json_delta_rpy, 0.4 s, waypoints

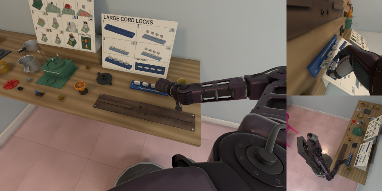R 465 -282 54, 61 -47 -64, 60 80 -1, 20, tips 13 16 105, 13 60 105, 6 36 57, -8 35 51, -18 34 46. Base. Head -22 54. Camera 117 -31 551, 54 -22 -81, -38 -93 0

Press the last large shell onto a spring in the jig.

{"arm": {"position": {"x": 1.2, "y": -1.3, "z": -10.1}, "rotation": {"roll": 0.1, "pitch": 0.1, "yaw": -0.2}, "grip": 0.06, "thumb": {"thumb_x": 1.0, "thumb_y": 6.0, "thumb_z": -1.0}, "index": {"index_x": -0.1, "index_y": -4.7, "index_z": -0.7}, "middle": {"middle_x": 0.0, "middle_y": 0.0, "middle_z": 0.5}, "ring": {"ring_x": -1.0, "ring_y": 0.0, "ring_z": -1.0}, "little": {"little_x": 0.2, "little_y": 0.0, "little_z": 0.2}}}
